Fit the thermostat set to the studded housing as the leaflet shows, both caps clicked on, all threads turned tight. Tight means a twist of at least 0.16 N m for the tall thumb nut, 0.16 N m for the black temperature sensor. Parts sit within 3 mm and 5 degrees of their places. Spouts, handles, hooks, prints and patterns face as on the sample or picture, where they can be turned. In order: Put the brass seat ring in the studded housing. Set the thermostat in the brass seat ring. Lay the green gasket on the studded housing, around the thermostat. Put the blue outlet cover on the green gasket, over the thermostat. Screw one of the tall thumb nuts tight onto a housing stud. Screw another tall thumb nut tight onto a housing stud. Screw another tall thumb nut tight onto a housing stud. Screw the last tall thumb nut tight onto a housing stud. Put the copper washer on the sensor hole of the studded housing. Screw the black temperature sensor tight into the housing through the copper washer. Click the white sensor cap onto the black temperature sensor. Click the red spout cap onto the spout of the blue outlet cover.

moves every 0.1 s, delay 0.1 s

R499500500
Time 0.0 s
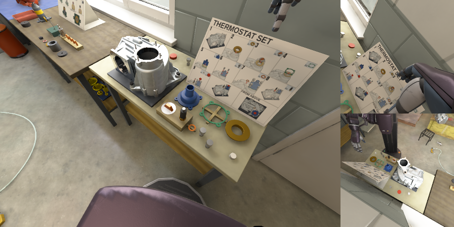C556 R563535341500600500534500594081t513490603i518589604m503590605r489590602l476588586e584496257 E520557

R500500498
R505500494
R514502486499499499500
R524506476498497499500
R531509467498496499500
R534513459498495499500
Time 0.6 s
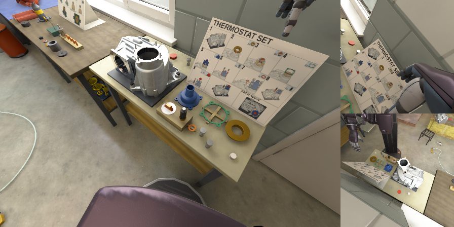C556 R568536335501600499532501595081t513490603i518589604m503590605r489590602l476588586e590498252 E520557

R533517454498494500500
R529522451499493500500
R522524451500492500500
R515525454500491500500
R508524459500491501500
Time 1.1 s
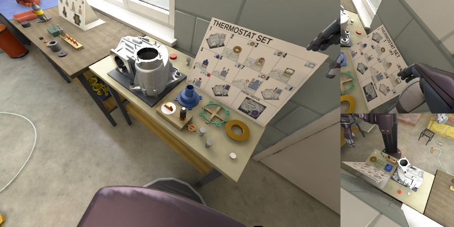C556 R584546312501600498522502598081t513490603i518589604m503590605r489590602l476588586e607511230 E520557

R503522466501492501500
R500518474501494501500
R498512483501496500500
R498506491500498500500
hold
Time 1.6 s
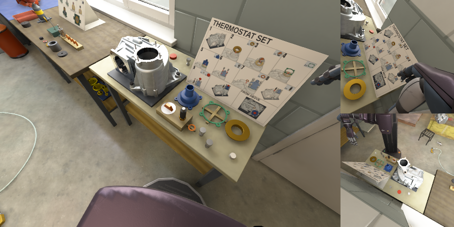C556 R586556296500600500509500600081t513490603i518589604m503590605r489590602l476588586e614528215 E520557

hold
hold
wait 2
R498500501
hold
hold
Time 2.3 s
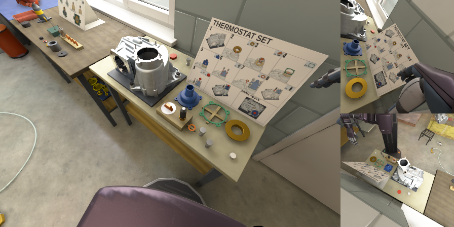C556 R586557296500600500509500600081t513490603i518589604m503590605r489590602l476588586e614529214 E520557

R499499500
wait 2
B500501500
B500506498
B501515494
B501525491
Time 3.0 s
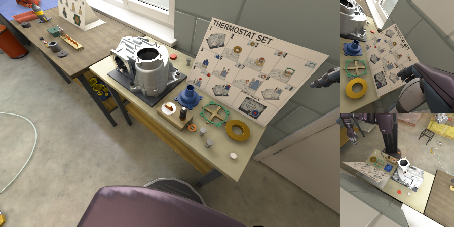C556 R586557296500600500509500600081t513490603i518589604m503590605r489590602l476588586e614529214 E520557

B502534488
B502542485
B503549482
B504555480
B504561478
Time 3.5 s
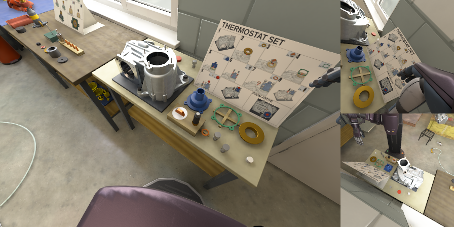C556 R586557296500600500509500600081t513490603i518589604m503590605r489590602l476588586e616529214 E520557

R498500501 B504565477
B504569476
B505571475
B505571474
B505571474
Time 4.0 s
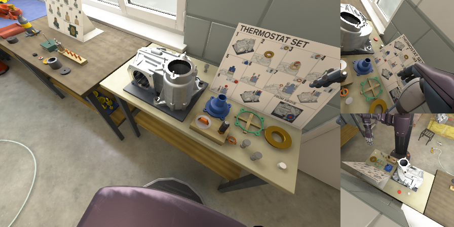C556 R586557296500600500509500600081t513490603i518589604m503590605r489590602l476588586e618529214 E520557

B505569475
B504567476
B504563477
B503558479
B503552482
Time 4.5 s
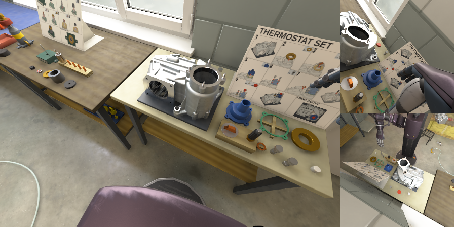C556 R586557296500600500509500600081t513490603i518589604m503590605r489590602l476588586e617529214 E520557

B503545484
B503538486
B502529489
B501521493
B500511496
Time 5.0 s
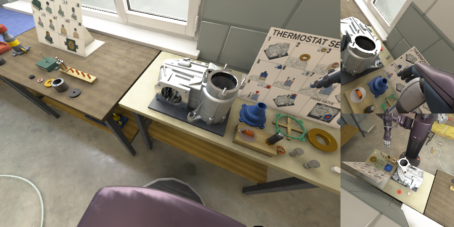C556 R586557295500600500509500600081t513490603i518589604m503590605r489590602l476588586e616529214 E520557

hold
hold
hold
hold
hold
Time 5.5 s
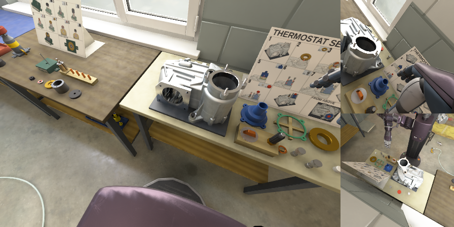C556 R586557296500600500509500600081t513490603i518589604m503590605r489590602l476588586e614529214 E520557

E493500
E471500
E438500
E405500
E385500
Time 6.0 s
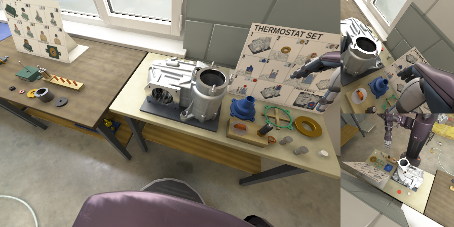C556 R576557307500600500494500600081t513490603i518589604m503590605r489590602l476588586e615529231 E511557

E383500
E400500
E433500
hold
hold
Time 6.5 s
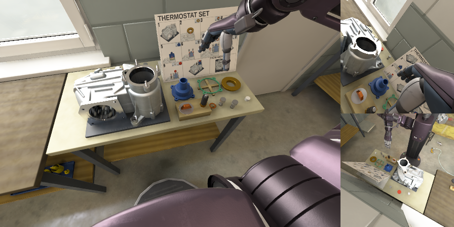C556 R529557335500600500445500584081t513490603i518589604m503590605r489590602l476588586e601529288 E481557

hold
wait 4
Rt500498500i500503499m500501500
Rt500492496i500509495m500506497r500503499l500501499
Rt500486492i500515491m500513492r500510495l499506496
Rt499483488i500516489m500515490r500515490l499512491
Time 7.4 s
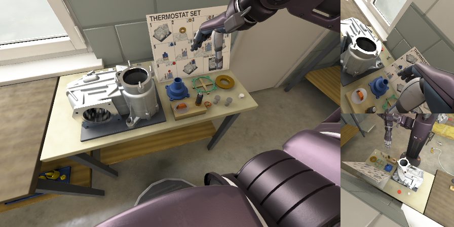C556 R526557335500600500443500582081t512487602i518592603m503591605r489590602l476588586e600529291 E480557

Rt498487489i500515488m500514489r500515489l498515487
Rm500510492l498513487
Rt501497497r500507494
hold
R500500500t502501501i500495504m500496503r500496503l502496504
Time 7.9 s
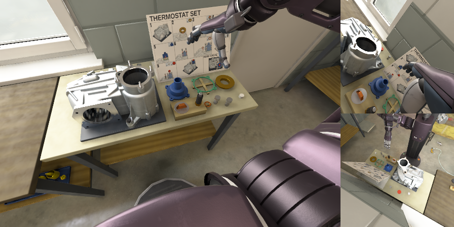C556 R526557335500600500443500582081t511470589i518610590m503610591r489609590l474604571e600529291 E480557

R502503502500501500500t501504504m500495504r500495504l502496505
R505507505500502500500t500504504i500494504m500495504
R511515512500504500500t500504504i500495504m500496504r500496504l501497503
R517524519501506501500i500496503m500496504l501497503
R522531524501507501500r500497502
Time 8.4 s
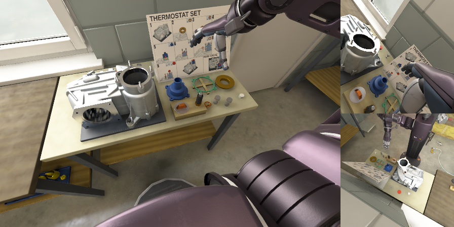C556 R529560338500600500445500584081t513473593i518604595m503605595r489605593l476601575e601532290 E480557

R525535526501508501500t500503501m500498501
R527537528501509500500t500501501i500498501m500498501
R527536528501509501500t500506503i500495502m500497501
R527536529501509501500t500502501i500501500m500499500
R527536528501509501500t500504502i500498501m500498500
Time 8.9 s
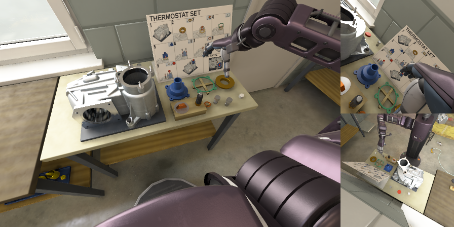C556 R542577351498600501458498591081t513477596i518599598m503601599r489602595l476599577e604543288 E480557

R527537529500509500500t500498499i500503499m500501499
R527537529500509501500i500501499e499508505
R526536529501509501500t500498499e497507507
R526535528501509501500m500501500e495505510
R527535529501509501500e493503513
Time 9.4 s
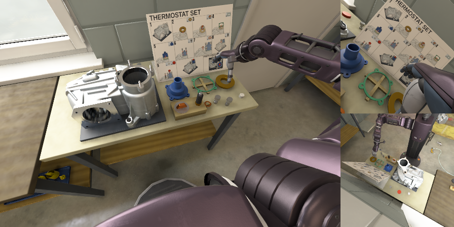C556 R556596366496600501473498596081t513478596i518601597m503601598r489602595l476599577e604546289 E480557

R527535528501509501500e491504516
R524533527501508501500
R521530524501508501500
R516523519501506500500
R511514512501504500500
